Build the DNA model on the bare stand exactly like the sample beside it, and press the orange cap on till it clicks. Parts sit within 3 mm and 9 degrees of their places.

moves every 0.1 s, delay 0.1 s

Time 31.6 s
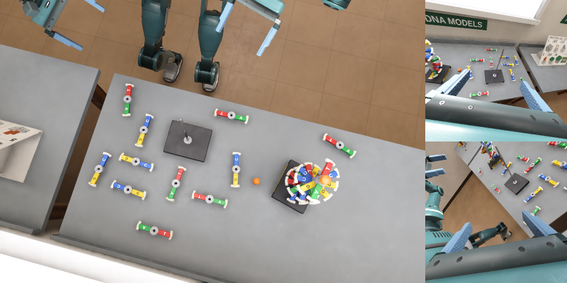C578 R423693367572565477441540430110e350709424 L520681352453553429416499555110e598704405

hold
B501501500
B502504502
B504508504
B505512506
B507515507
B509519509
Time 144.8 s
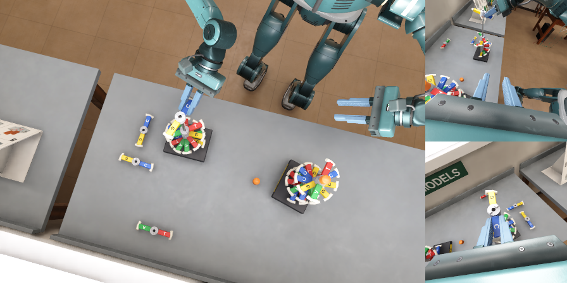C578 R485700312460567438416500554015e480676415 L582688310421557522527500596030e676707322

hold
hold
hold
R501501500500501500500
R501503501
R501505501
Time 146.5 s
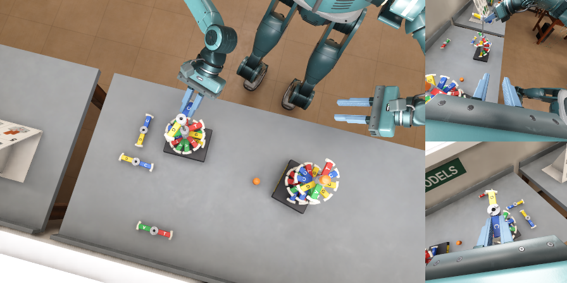C578 R485705312459567438416500555015e480677415 L582688310421557522527500596030e676707322

R500518500
R500530500
R500533500
R500533500
R500533500
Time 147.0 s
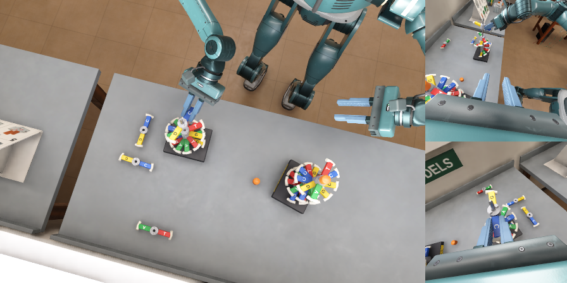C578 R485719312459567438416500555015e479683415 L582688310421557522527500596030e676707322

R500530500
R500520500
R501511500
R501507500
R500505500
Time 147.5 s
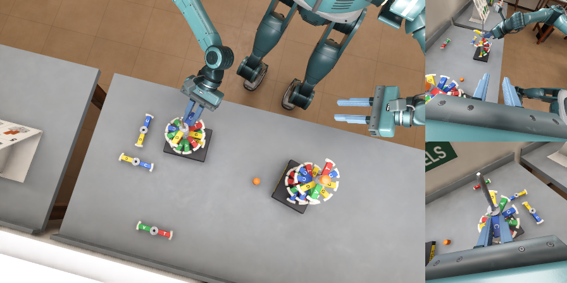C578 R485729312459567438416500555015e478688415 L582688310421557522527500596030e676707322

R500504500
hold
hold
R500503500501500500518
hold
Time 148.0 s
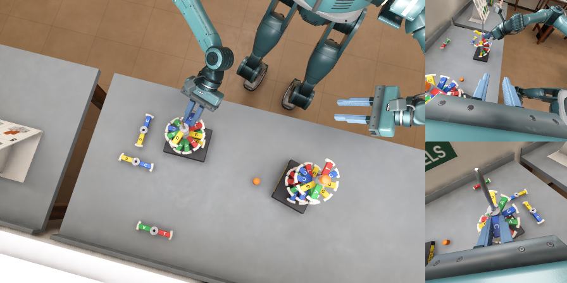C578 R485730312459566437416500555015e478689415 L582688310421557522527500596030e676707322

R500501500
hold
R501498501
R506491509e498492505
R512482520e495487512
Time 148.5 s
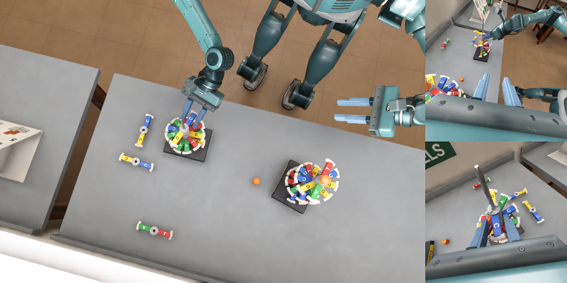C578 R486730313459567438416499555033e478689415 L582688310421557522527500596030e676707322

R512476529499499500500
R508477533499497500500
R491488533499495500500
R472502531499494500500
R461515525500495500500
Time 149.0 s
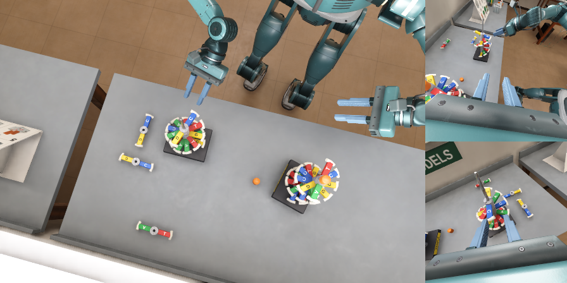C578 R487721328462566435414500550033e473684427 L582688310421557522527500596030e676707322

R458524517500495501500e492510539
R460530507499494501500
R462534500498495501500
R465538495499495500500
R467538492499495500500
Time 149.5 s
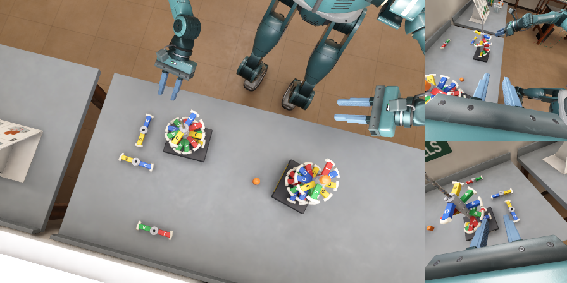C578 R464738334469564430409500541033e469693445 L582688310421557522527500596030e676707322

R468539490499494501500
R469540490499494501500e501510490
R473537490499495501500
R476532491498496500500
R484527494
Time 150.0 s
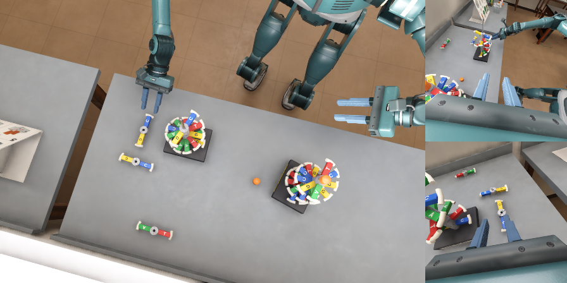C578 R450756329475563426405500532033e470698441 L582688310421557522527500596030e676708322

R491522498500499500500
R497512499
hold
hold
R498511495500500500497
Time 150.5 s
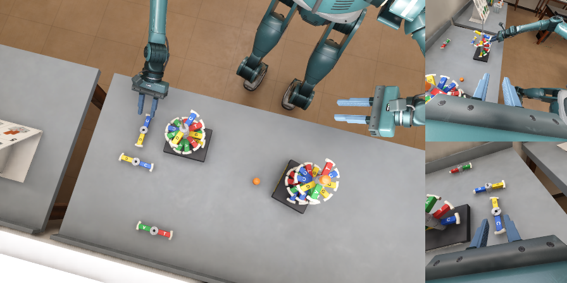C578 R446764328476562425405500530033e471701438 L582688310421557522527500596030e676708322

R497522489
R497525488
R497519491e506506485
R498513494
R499509495
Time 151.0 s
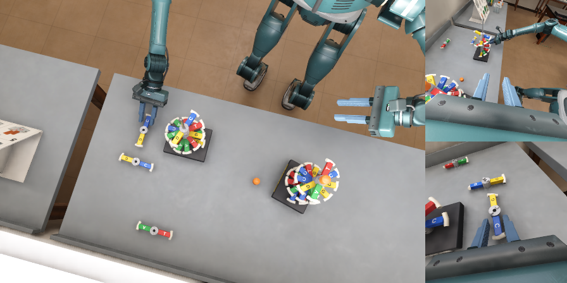C578 R445773324476562425405500530030e473705431 L582688310421557522527500596030e676707322

R499506498
hold
hold
hold
R500500500500500500470
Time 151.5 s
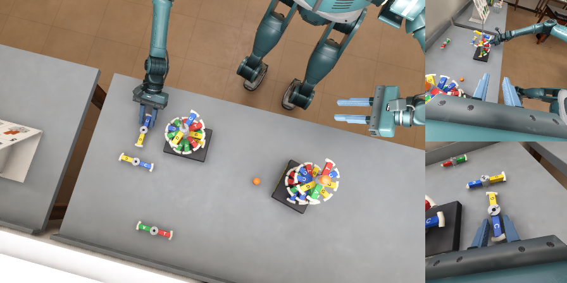C578 R444775323476562425405500530030e474706428 L582688310421557522527500596030e676707323

hold
hold
hold
hold
hold
R500497500
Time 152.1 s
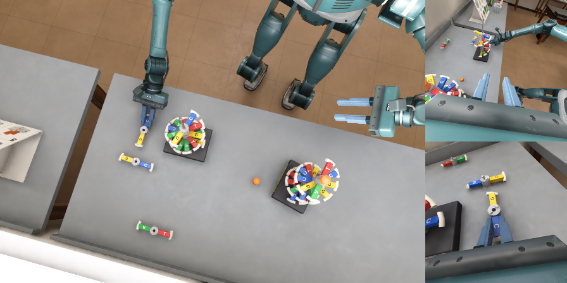C578 R444775323476562425405500530015e474706428 L582688310421557522527500596030e676707323

R500483500
R500467499500499500500
R502455499500497500500
R503451500500495500500e495470511
R504449500500494500500
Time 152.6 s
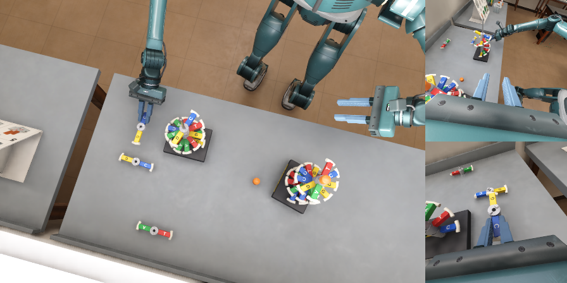C578 R445760323478562425404500528015e472700431 L582688310421557522527500596030e676707323

R504449500500494500500
R506449499500493500500
R506449499500493500500
R511449497500494500500
R516451496500494500500
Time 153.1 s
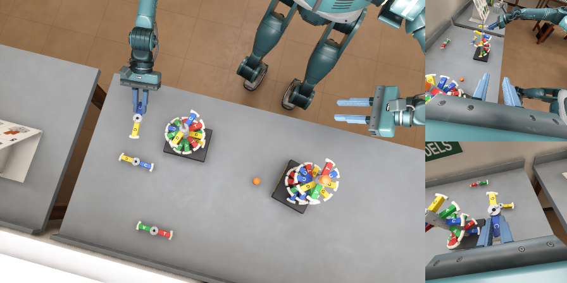C578 R447733322487562423401500516015e471689437 L582688310421557522527500596030e676707322

R522453495500494500500
R526457494500494500500e503481497
R532460492500494500500
R536463490500494500500
R540467489500494500500
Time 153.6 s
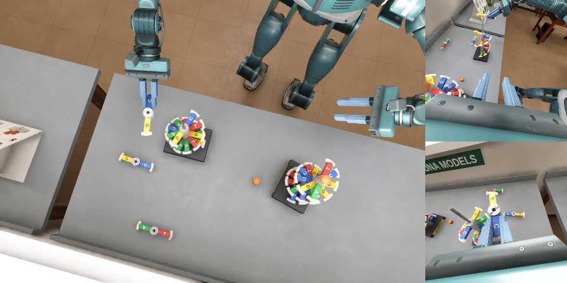C578 R461709319496562422400500505015e472680436 L582688310421557522527500596030e676707322

R540470490500494500500
R538476491500494500500
R533484491500495500500
R521498494
R510511498
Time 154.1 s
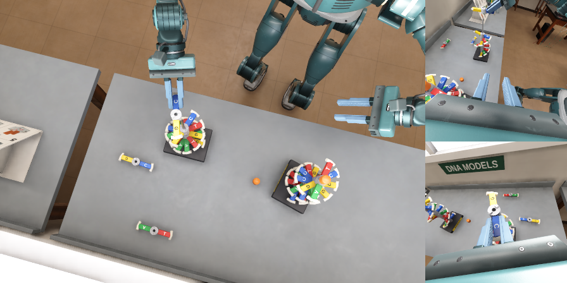C578 R481697313503562422400500495015e475673431 L582688310421557522527500596030e676707322

R502511500499499499500
R499504500
R499500500500500500500
hold
hold
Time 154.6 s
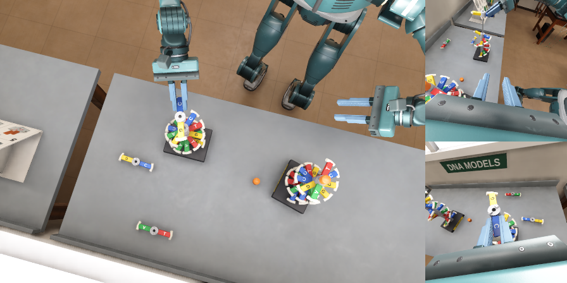C578 R482700313504562422400500495015e474674430 L582688310421557522527500596030e676707322

hold
R501502500
R501504500
R500506500
R499506500
R500506500
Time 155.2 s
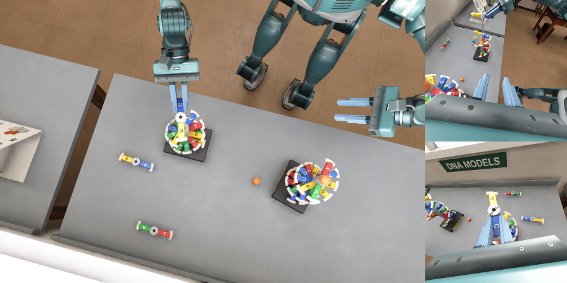C578 R482702313504562422400500495015e474675430 L582688310421557522527500596030e676707322

R500506500
R500506500
R500505500
R500503500
hold
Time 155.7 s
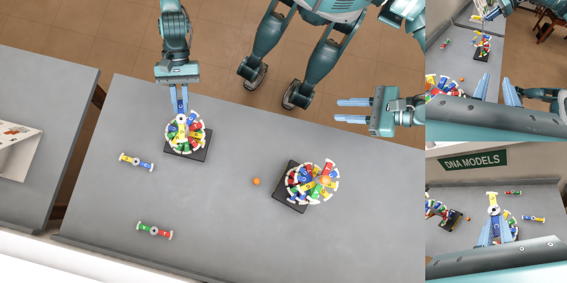C578 R482705313504562422400500495015e474676430 L582688310421557522527500596030e676707322

hold
hold
R500515500e500500500
R500531500e498508501
R500539500e497513501
R500536500
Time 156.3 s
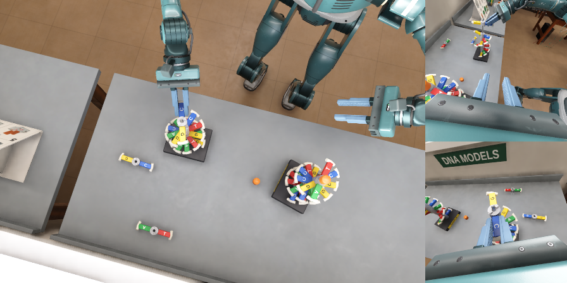C578 R482716313504562422400500495015e473679431 L582688310421557522527500596030e676707322

R500525500
R500515500
R500508501
R500505500
R500504500
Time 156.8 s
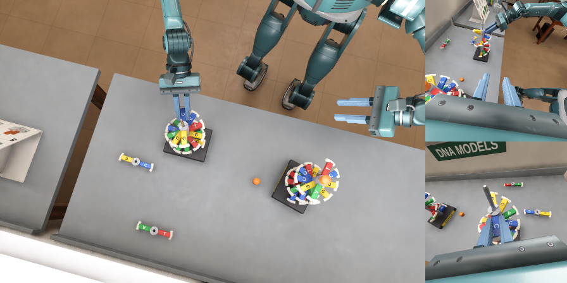C578 R482724313504562422400500495015e473682430 L582688310421557522527500596030e676707322

R500503500
hold
hold
R500503500501500500518
hold
hold
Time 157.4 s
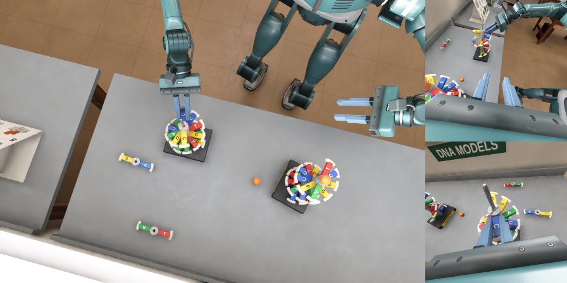C578 R482724313504561421400500495017e473682430 L582688310421557522527500596030e676707322

hold
hold
hold
R499494507
R499485519
R498477528
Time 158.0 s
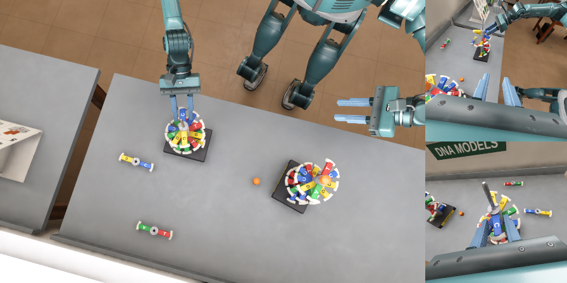C578 R482723315504562422400500495033e472682434 L582688310421557522527500596030e676707322

R498474531
R499478527500500500500
R499484521
R499490513
R499495506
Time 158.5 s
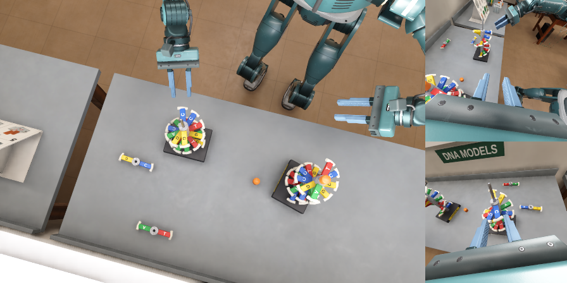C578 R481713328504562421400500495033e471680446 L582688310421557522527500596030e676707322

hold
hold
hold
B501498501
B504494503
B507490505
